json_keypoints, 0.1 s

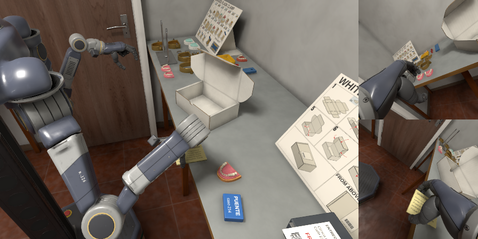R 402 -290 7, 0 0 -100, 35 93 0, 69, tips 15 5 124, 24 90 125, 6 89 125, -10 41 59, -21 40 54. L 465 253 134, 47 -4 -88, -88 8 -47, 60, tips 15 -10 124, 24 -84 125, 6 -85 125, -10 -40 66, -21 -39 59. Base. Camera 123 -757 598, 40 67 -62, 84 -54 -3
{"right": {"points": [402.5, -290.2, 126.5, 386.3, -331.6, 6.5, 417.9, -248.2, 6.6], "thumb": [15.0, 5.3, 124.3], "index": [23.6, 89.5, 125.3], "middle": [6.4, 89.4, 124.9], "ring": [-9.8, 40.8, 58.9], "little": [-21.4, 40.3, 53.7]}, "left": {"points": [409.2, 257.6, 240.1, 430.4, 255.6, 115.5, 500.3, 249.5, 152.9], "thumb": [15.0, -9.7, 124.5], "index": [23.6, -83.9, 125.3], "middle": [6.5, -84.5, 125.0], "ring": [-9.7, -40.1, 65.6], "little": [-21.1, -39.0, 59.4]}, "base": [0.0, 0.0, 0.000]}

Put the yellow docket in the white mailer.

{"right": {"points": [402.1, -290.2, 129.4, 388.5, -324.5, 9.3, 414.8, -255.2, 9.4], "thumb": [16.1, 20.7, 124.2], "index": [22.8, 81.9, 125.4], "middle": [6.3, 81.8, 124.1], "ring": [-9.8, 41.5, 56.5], "little": [-21.3, 40.9, 52.1]}, "left": {"points": [409.2, 257.4, 240.1, 430.3, 255.5, 115.5, 500.4, 249.3, 152.9], "thumb": [15.0, -9.6, 124.4], "index": [23.6, -84.1, 125.3], "middle": [6.5, -84.7, 125.0], "ring": [-9.7, -40.1, 65.3], "little": [-20.9, -39.0, 59.5]}, "base": [0.0, -0.1, 0.000]}
